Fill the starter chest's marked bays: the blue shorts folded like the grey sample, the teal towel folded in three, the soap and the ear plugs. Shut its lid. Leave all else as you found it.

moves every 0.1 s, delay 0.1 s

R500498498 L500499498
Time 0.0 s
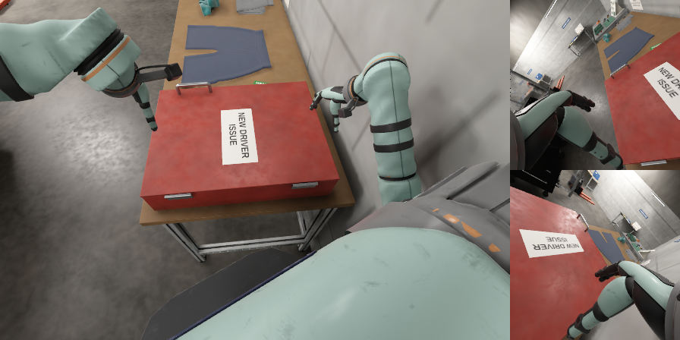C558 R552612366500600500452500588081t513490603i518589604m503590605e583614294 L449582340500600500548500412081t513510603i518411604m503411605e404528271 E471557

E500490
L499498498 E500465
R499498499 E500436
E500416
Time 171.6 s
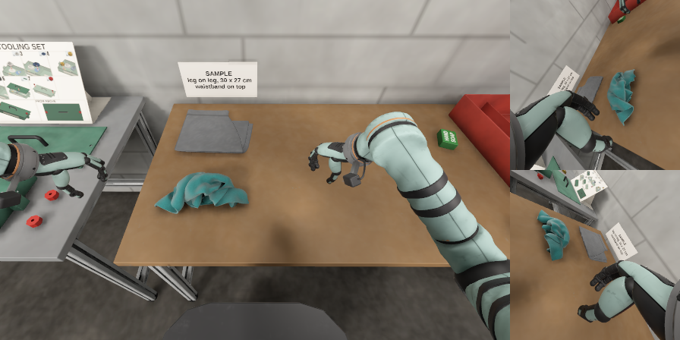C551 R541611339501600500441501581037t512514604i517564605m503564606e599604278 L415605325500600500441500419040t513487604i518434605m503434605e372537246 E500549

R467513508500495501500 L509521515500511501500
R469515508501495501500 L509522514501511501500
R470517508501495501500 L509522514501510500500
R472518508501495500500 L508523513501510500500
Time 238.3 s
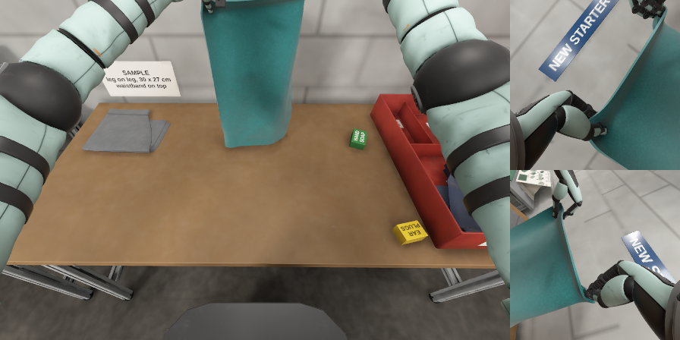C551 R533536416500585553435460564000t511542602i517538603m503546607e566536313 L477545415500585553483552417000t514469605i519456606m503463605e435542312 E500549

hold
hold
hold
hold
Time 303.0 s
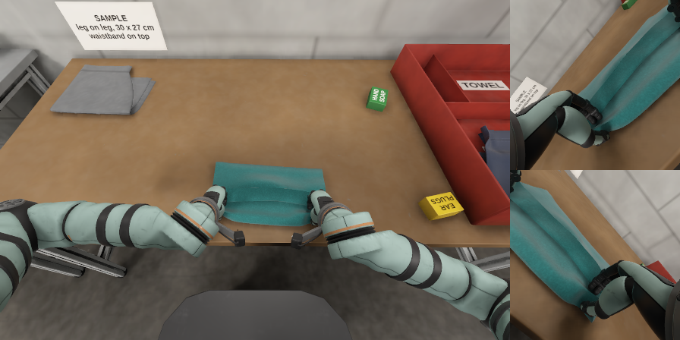C557 R539631306500600507503493600020t513522605i517555606m503554605e607607255 L484631309500600507494507400018t513476605i518447606m504444605e407591282 E500549

R500500502t500505500i500494500m500495500 L500500502t500495500i500508499m500505500
R500500502t500506500i500493500m500494500 L500500502t500494500m500505500
R500500502t500506500i500493500m500494500 L500500502t500493500i500506500m500505500
Rt499507499i500492499m500494499 L500500502t500493499i500506500m500505500
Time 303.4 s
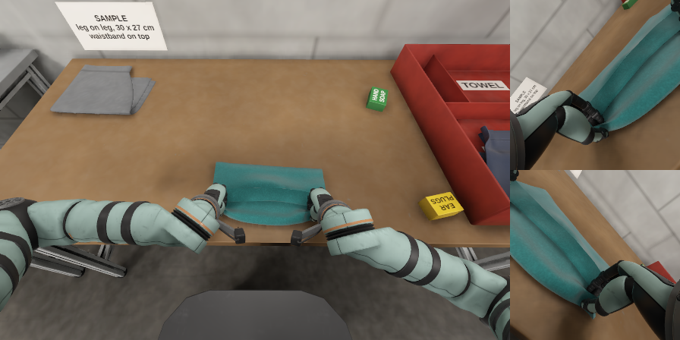C557 R540631308500600507503493600011t513525605i517548606m504549606e607607256 L484631310500600507494507400008t513473605i518454606m504449605e407590282 E500549

R500500501t499508499i500492498m500493499 L500500502t500492499i500506499m500505500
R500500502t500504499i500492498 L500500502t500496499i500507498m500506500
Rt500503499m500494499 Lm500506499
Rm500494500 Lm500507499
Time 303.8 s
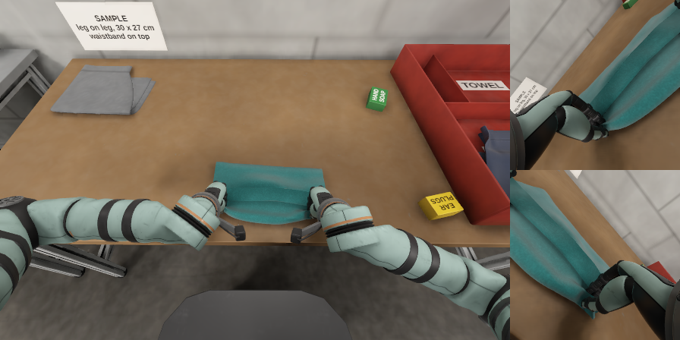C557 R540631309500600507503493600005t513525606i518542606m503545606e607606257 L484631311500600507494507400005t513474606i519457606m504454606e407590283 E500549

Ri500496499m500494500 Lm500507499
Rt500506499i500498499m500498499 Lm500507499
Rt502522493i498489495m501494496 Lt501479493i498510496m500506496
Rt504536483i497480489m501489492 Lt504464484i496520490m501511493
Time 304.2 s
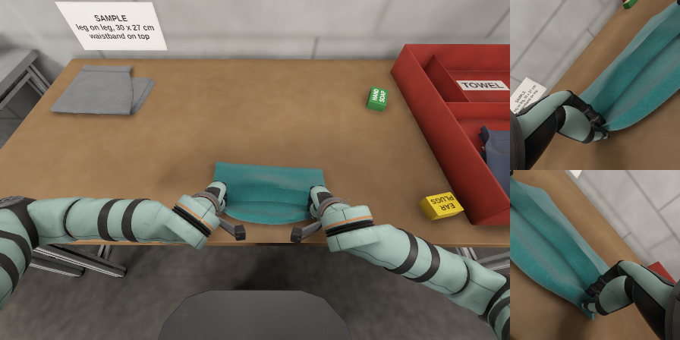C557 R540631309500600507503493600004t513525606i518540605m503543606e607606257 L484631311500600507494507400005t513475606i519458605m503457607e407590282 E500549

Rt506544474i495475483m501485490 Lt506454473i495527483m501515490
Ri494476484
Rm500487492
Rt506542475
